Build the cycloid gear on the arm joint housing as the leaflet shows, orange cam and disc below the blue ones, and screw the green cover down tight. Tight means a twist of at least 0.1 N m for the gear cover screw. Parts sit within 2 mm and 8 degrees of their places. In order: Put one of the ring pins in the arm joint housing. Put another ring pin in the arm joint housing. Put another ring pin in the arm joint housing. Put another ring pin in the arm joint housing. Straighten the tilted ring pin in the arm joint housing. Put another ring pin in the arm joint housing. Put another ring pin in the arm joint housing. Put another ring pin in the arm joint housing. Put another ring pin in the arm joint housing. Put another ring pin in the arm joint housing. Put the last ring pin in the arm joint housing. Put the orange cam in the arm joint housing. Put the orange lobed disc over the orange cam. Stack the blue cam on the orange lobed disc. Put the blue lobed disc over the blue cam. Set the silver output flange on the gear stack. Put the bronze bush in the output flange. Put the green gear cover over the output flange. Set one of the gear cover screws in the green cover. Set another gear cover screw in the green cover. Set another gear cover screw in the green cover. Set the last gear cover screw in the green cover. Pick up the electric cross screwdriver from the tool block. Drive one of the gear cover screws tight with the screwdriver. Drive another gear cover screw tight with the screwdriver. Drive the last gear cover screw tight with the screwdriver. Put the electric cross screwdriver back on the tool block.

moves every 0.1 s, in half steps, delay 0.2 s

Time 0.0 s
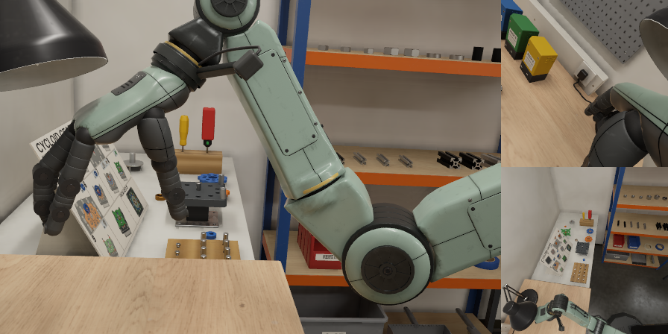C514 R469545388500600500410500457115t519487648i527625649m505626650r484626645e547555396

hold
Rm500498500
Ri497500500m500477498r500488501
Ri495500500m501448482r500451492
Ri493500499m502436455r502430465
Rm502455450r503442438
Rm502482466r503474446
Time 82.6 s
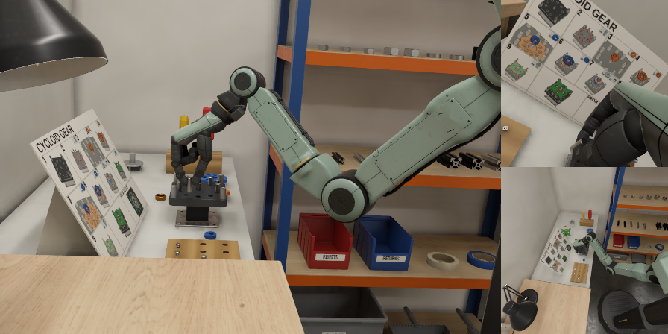C514 R470580547501600499400501505000t519544649i521569650m508554576r486552567e560575514

R492526519
R499514504
hold
hold
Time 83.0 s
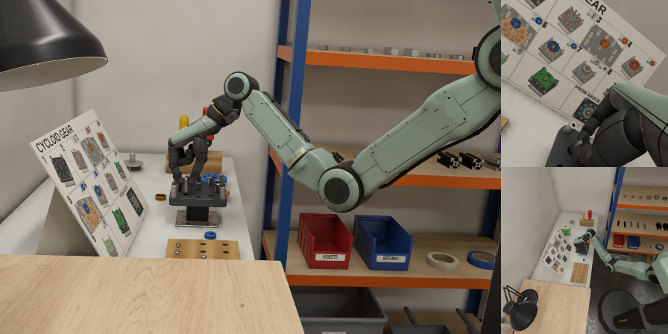C514 R467585557500600499400500505000t519544649i521569650m508554576r486552567e559571519

hold
R501502498501500506500
R504504498501500511500
R504508498500500510500
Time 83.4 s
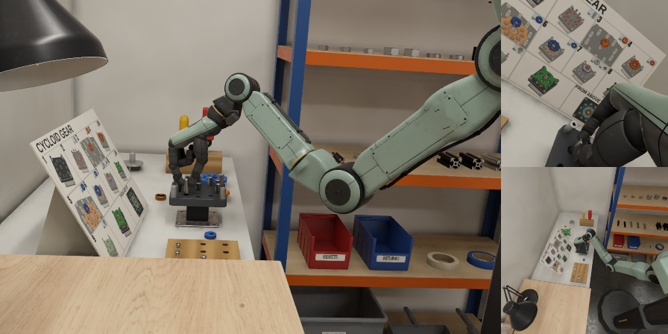C514 R467585557499600500400499505000t519544649i521569650m508554576r486552567e559572519

R503514500
R499518502
R500520500
R500514500
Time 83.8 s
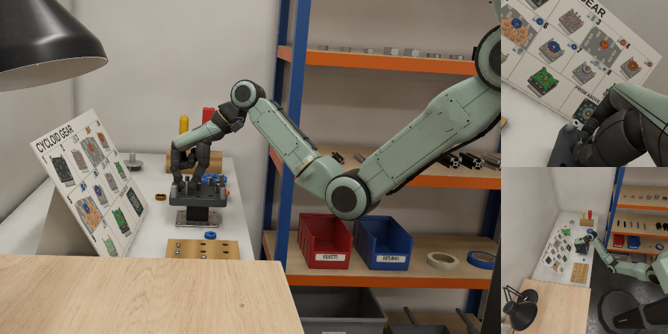C514 R468587556494600500400494505000t519544649i521569650m508554576r486552567e563575518

R500504500
hold
hold
hold
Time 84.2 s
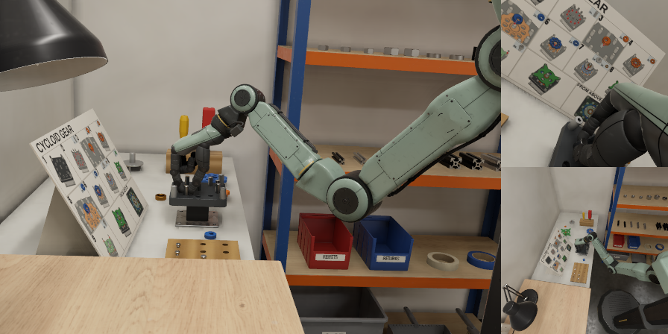C514 R468590557494600500400494505000t519544649i521569650m508554576r486552567e564576517

Rt503510497i502491497
Rt501503499i501497499
Rt500499500i499500500
Ri499500500
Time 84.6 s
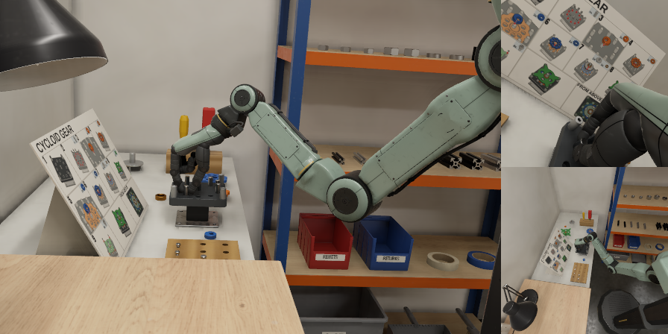C514 R468590557494600500400494505000t519544649i522570650m508554576r486552567e564576517

Rt500499500i500501500
hold
Rt500497500i500503500
Rt501492500i499507500m500500502r500498503
Rt501493500m500500505r500497507
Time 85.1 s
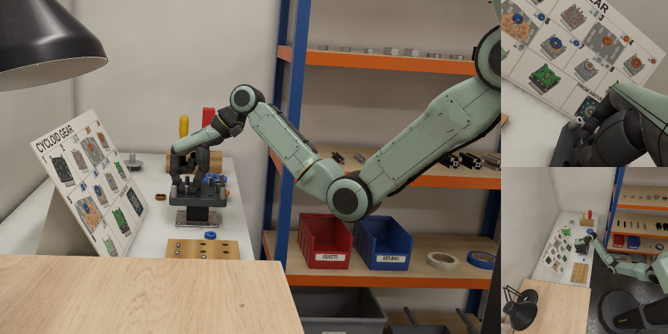C514 R468590556494600500400494505002t519542649i522571650m508554576r486552567e564576517

Ri499503500m500499505r500497508
Rt500498500m500499508r500498507
Rm500500505r500499505
R500496500t500501500m499501505r500500504
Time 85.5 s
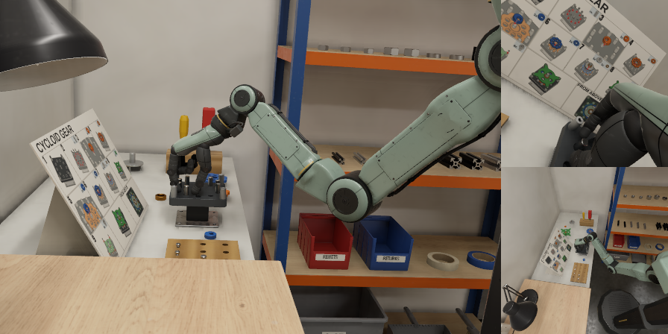C514 R468590556494600500400494505012t520535649i521578650m508553580r487549574e564576517

R500480500t500501500m499500503
R501464496m500500503
R504452485m500500502
R508448471501498498500m500500502
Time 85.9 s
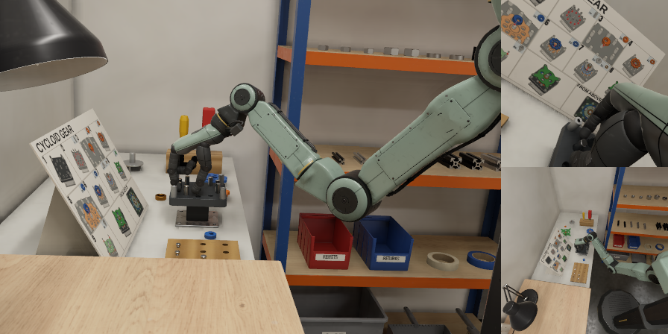C514 R468588556494600500400494505011t520535649i520577650m508553587r487548579e563575517

R515464446500496497500
R519488424500494497500
R524508412500494497500
R526522409498492496500
